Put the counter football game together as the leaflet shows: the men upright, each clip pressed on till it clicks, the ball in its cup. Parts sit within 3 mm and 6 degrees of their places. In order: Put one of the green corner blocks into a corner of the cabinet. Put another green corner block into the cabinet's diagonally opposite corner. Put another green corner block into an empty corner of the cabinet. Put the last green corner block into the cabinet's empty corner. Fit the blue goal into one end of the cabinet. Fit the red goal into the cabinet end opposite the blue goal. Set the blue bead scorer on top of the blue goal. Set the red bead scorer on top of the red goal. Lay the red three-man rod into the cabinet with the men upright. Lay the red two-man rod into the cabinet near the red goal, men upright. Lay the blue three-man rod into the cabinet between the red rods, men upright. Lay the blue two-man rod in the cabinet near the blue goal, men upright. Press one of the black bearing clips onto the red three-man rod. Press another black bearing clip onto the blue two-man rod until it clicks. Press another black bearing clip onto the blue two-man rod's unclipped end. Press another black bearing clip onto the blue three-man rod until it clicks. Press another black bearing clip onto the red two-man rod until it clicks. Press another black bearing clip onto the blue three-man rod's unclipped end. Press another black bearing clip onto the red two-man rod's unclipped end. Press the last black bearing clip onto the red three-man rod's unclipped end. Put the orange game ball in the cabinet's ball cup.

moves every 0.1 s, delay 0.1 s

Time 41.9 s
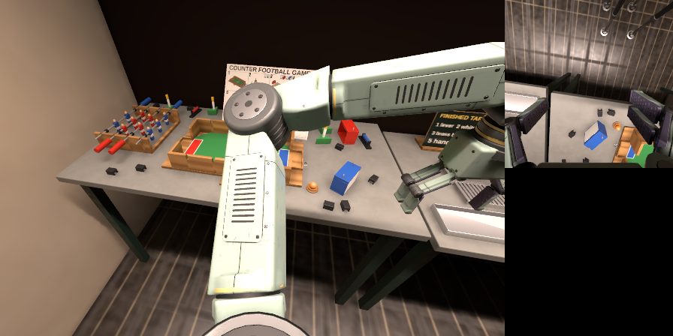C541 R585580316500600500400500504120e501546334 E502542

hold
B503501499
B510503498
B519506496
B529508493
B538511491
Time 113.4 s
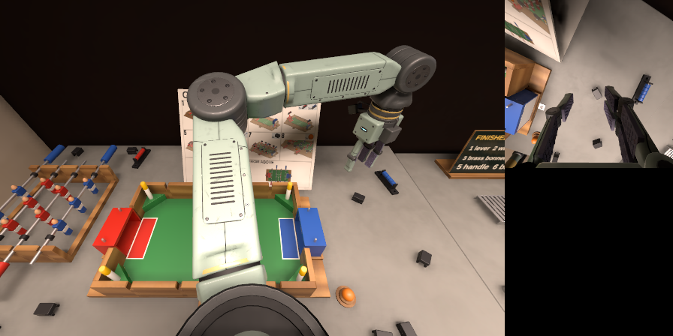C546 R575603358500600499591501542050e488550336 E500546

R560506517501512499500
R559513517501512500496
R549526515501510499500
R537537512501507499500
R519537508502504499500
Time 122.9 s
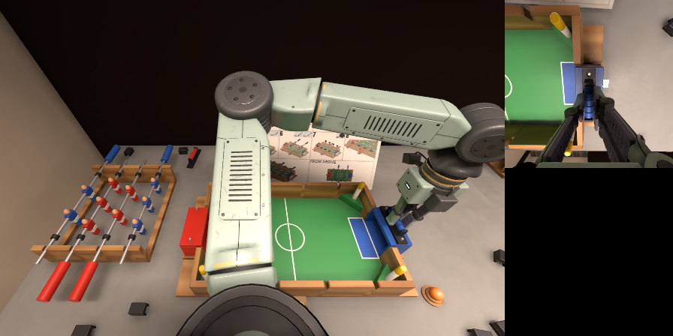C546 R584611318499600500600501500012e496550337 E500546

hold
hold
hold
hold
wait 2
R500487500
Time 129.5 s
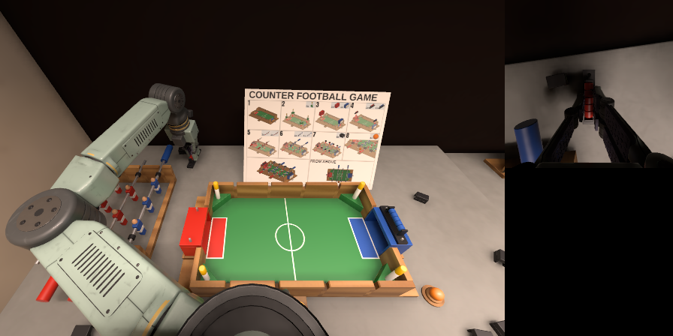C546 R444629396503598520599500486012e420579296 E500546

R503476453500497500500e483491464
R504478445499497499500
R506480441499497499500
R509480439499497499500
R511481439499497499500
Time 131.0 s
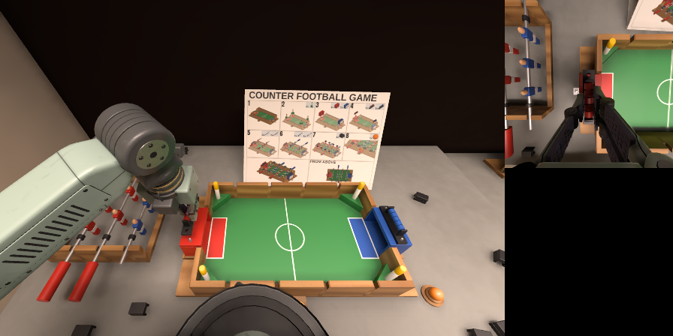C546 R463603318500598521600500500012e410571238 E500546

hold
hold
hold
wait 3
R500504499
R500509499
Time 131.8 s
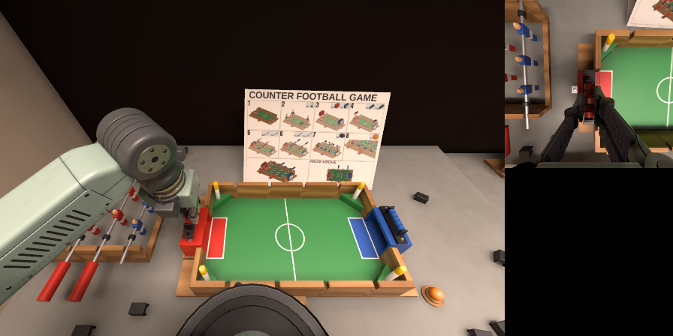C546 R463604317500598521600500500012e410572237 E500546

R500511499
R500511500
R500510500
R500509500
R500505500
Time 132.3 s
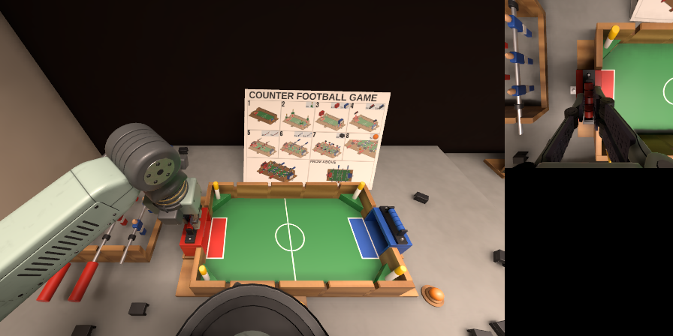C546 R463609317500598521600500500012e410575236 E500546

hold
hold
R500500500500500500518
hold
hold
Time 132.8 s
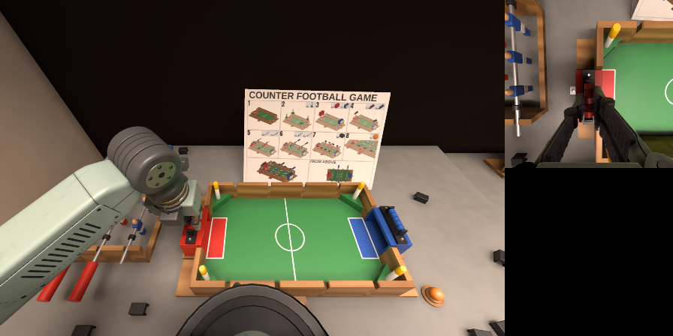C546 R463610317500598521600500500016e410575236 E500546

hold
hold
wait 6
R499500500
hold
hold
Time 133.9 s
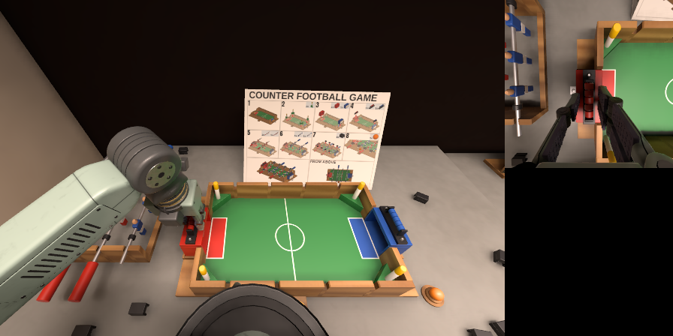C546 R463610317500598521600500500030e410576236 E500546

hold
R501489500
R502477501500501500500
R509475505499509500500
R517480509498519500497
R524487513498526501500
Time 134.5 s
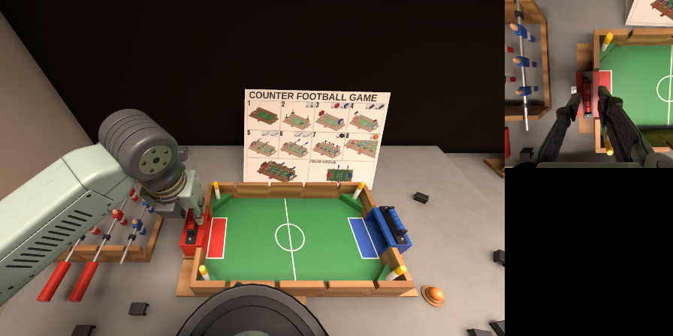C546 R464603318501598520600500495030e409571239 E500546

R527493515498530501500e499493539
R529497516498532500500e501493539
R529499516498531500500e503497542
R529501516499531501500e505502545
R528502515499531501497e507502543
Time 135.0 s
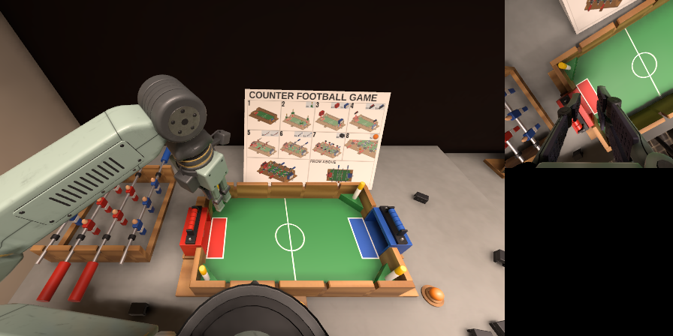C546 R479599326509599513582500443027e410567261 E500546

R528502515499532501500e511487537
R529502516499532502496e511486536
R528502515500532502500e514496540
R528502516500531501500
R528502515500531501500
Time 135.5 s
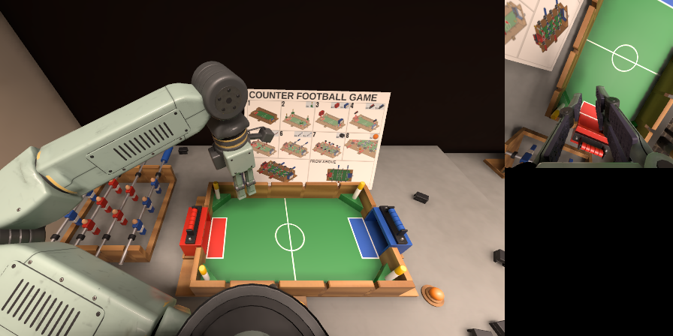C546 R494600334511599504536500407023e415564283 E500546

R529501515500532502497e520496538
R528502515500531502500e522493535
R528502516501531502500e523491532
R527502516501531502500e524493530
R528501516501532502500e526491529
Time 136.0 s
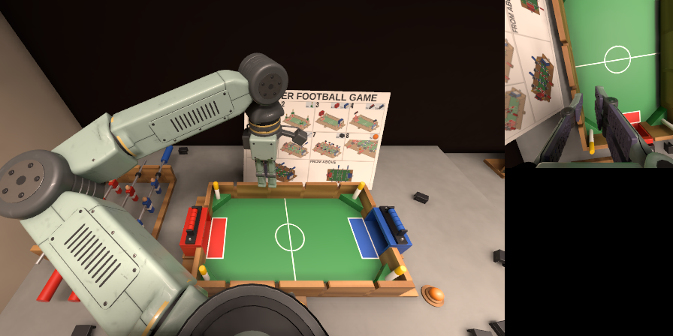C546 R509601343508600498478500402020e427562303 E500546

R528502516501532501500e527492527
R528502516502531501497e527496526
R528502516502532501500e527489521
R528502516502532501495e527489519
R528502515502531501500
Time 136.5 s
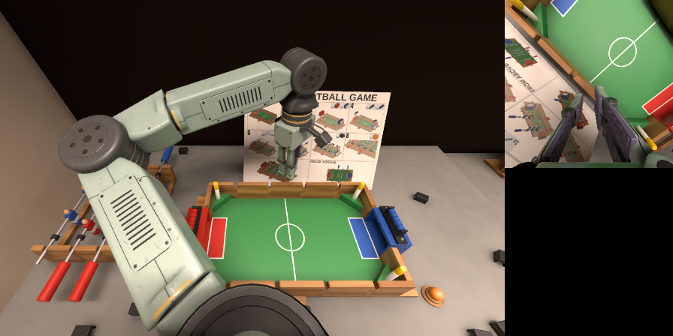C546 R525602351503600496427499432017e442558318 E500546

R528503516503531500500
R528506516503532500500
R527508515502531500500
R522511512502524500500
R516513509502517500500
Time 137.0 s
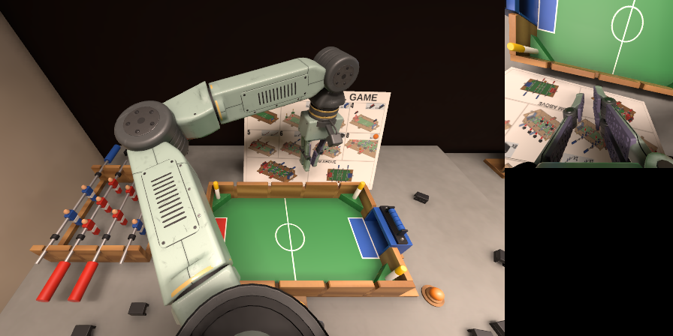C546 R540604360500600498401500484015e457559329 E500546

R508509504501509500500
hold
hold
hold
R500509501
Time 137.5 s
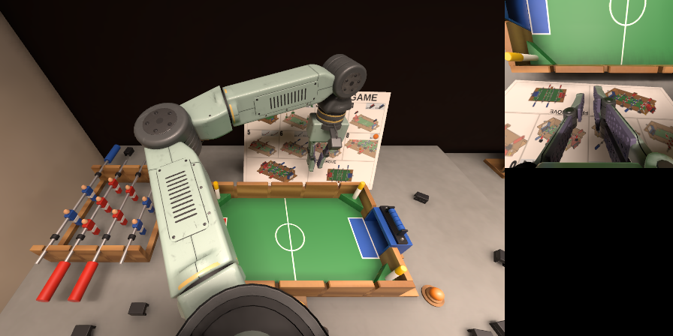C546 R544608362500600500400500500015e461562331 E500546

R500519501
R500524501
R501523501
R501518503
R500512507
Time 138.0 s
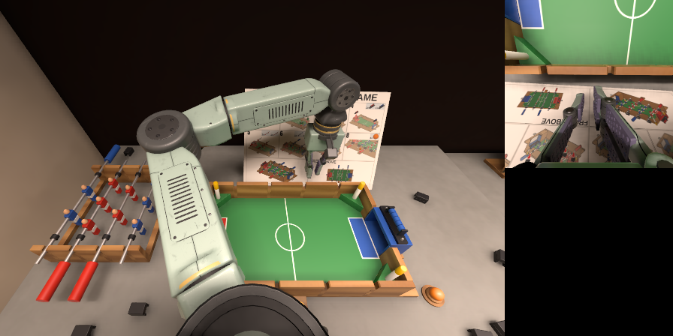C546 R544616363500600499400500500015e460566332 E500546

R500505509
R500501510
R500500511
R499500511
R500501511
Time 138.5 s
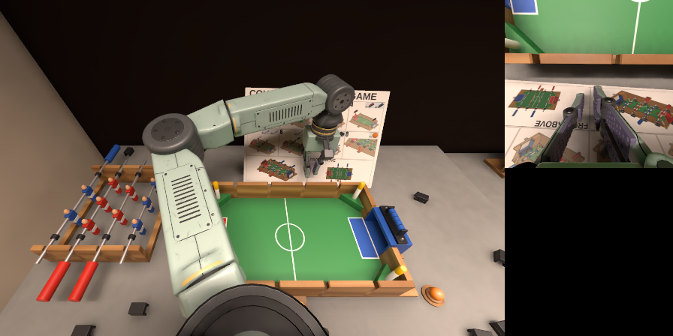C546 R544620367500600499400500500015e461568333 E500546

R500501511
R500501511
R500501510
R500502507
hold
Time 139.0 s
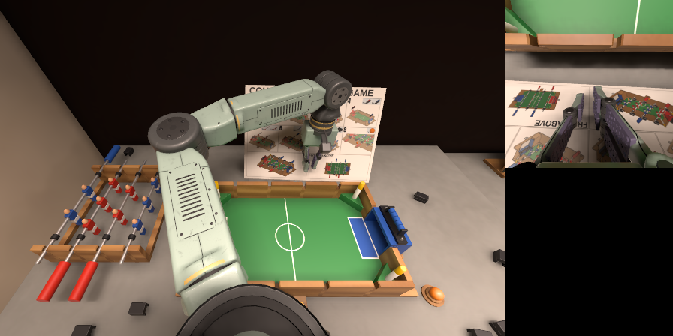C546 R544620372500600499400500500015e464568334 E500546

hold
hold
R500495497
R500486494
R499474494
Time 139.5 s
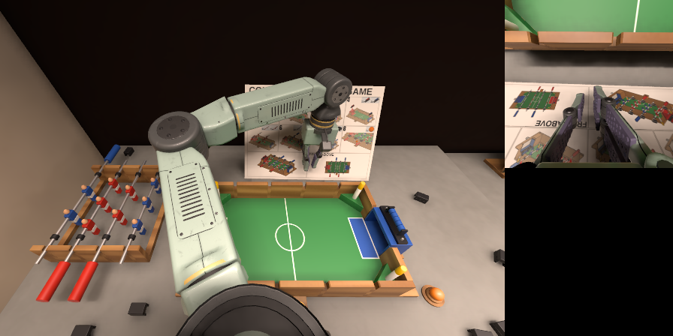C546 R544618372500600500400500499015e464567334 E500546

R496466497500498500500
R483468496500490500500
R468477493500481500500
R455487490500474500500
R449492488500470500503
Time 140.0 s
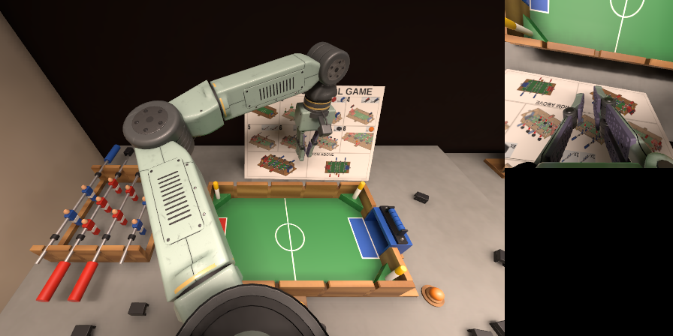C546 R534603369500600500402500480015e458560329 E500546

R448497488500469500500
R448499489499468500504
R447500489499468500500
R446500488499468500500
R448500488499469500500
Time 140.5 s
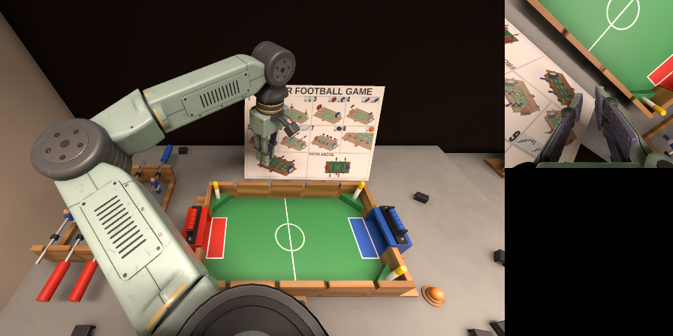C546 R508602364500600500426501432021e435557312 E500546

R447500489499468501503
R448500489500468501500
R447500488500468500500
R448499488500469500500
R446500489499468500504
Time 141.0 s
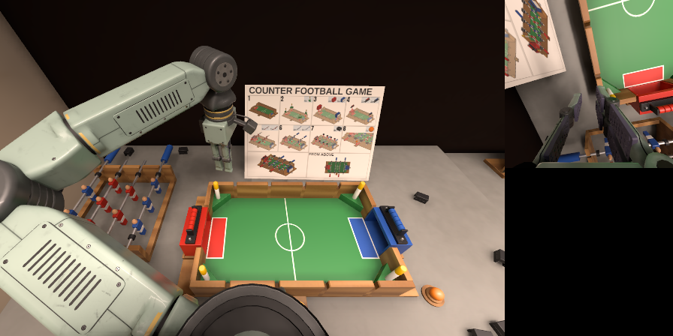C546 R477602356501600501484501401024e420556290 E500546

R448500489499469501500
R448500489499469501500
R447499488500469501500
R447500488500468500503
R447500489500468500500
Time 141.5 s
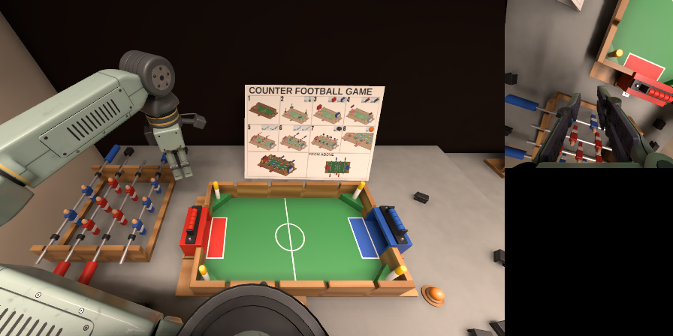C546 R448602350500600500541500409029e414555270 E500546

R447500489500468501500
R448500488500469501500
R447500488500469500503
R446500488499468500500
R447500489499468501500
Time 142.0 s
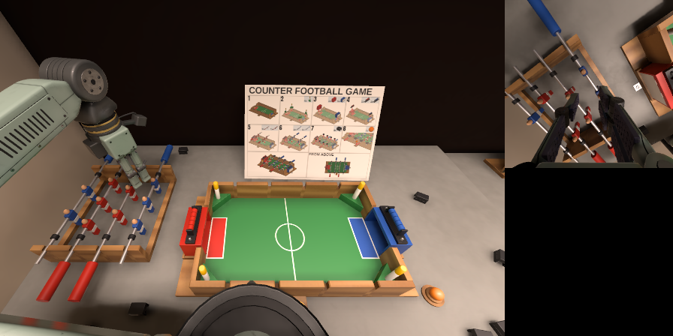C546 R420602344501600500586499448034e412554255 E500546

R449503489500469501500
R451506489500471501500
R463511492500478501500
R478513496500486501503
R490509498
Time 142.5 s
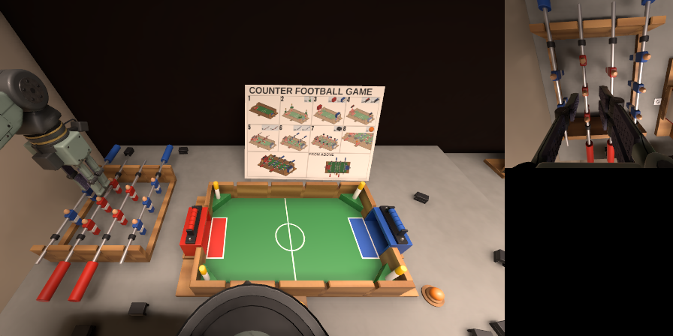C546 R396605338501600500600499496034e412554250 E500546

hold
R500500500500500500500
hold
hold
hold
R501508498
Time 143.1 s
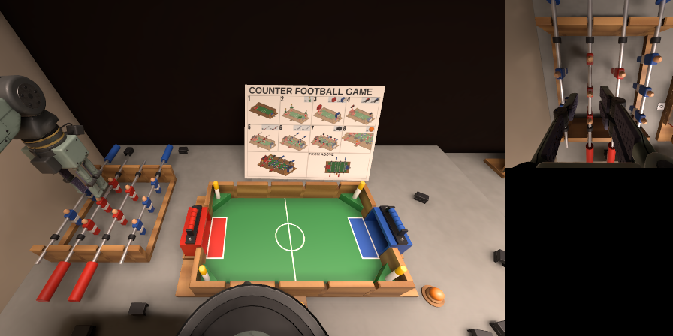C546 R394607338500600500600500500037e412555250 E500546

R502517497500499500496
R501524497
R500524499500500500494
R500523500
R501519501
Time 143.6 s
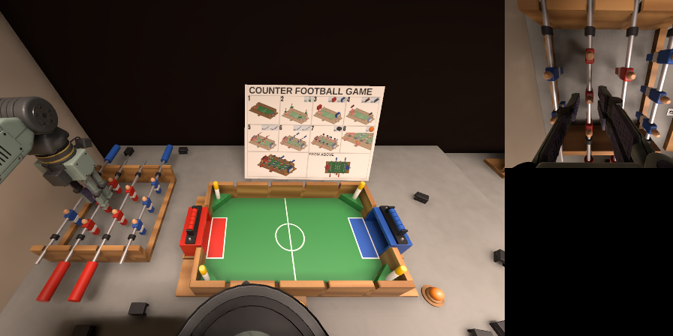C546 R394617337500600499600500500030e411559248 E500546

R500511500
hold
hold
R500500500501500500470
hold
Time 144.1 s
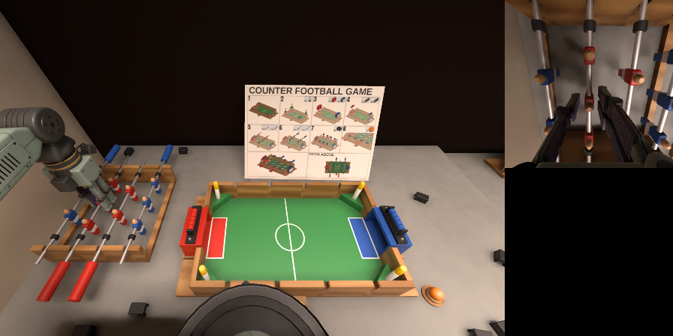C546 R394621337500600500600500500030e410562248 E500546

hold
hold
hold
hold
hold
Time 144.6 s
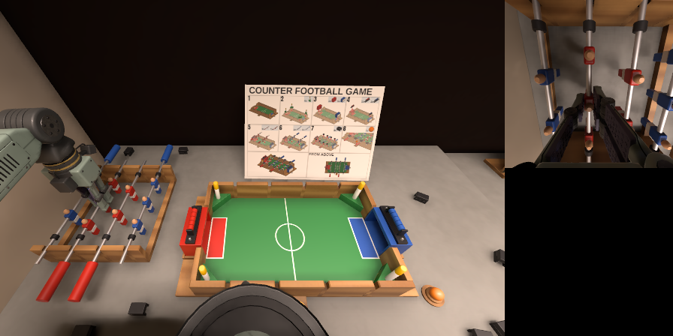C546 R394621337500600500600500500014e410562248 E500546

hold
hold
hold
R500488500
R500475500
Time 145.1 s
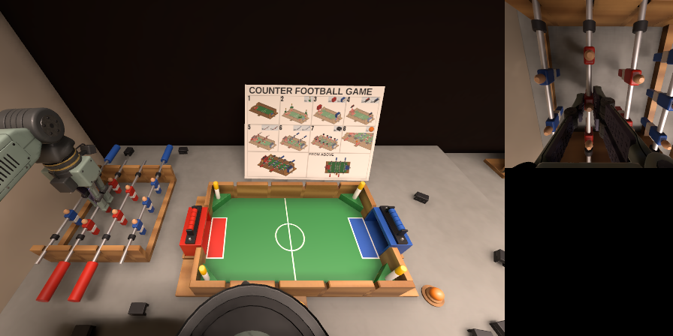C546 R394621337500600500600500500013e410562248 E500546

R500460500
R500454500
R501460500
R501472500
R500485500
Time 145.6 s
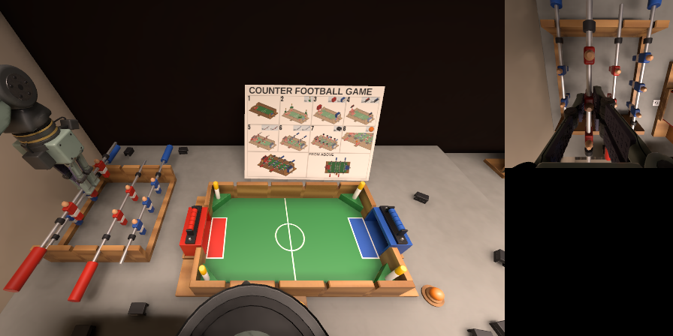C546 R395601337500600501600500500013e412553249 E500546

hold
hold
hold
B497501500
B488507500
B474515500
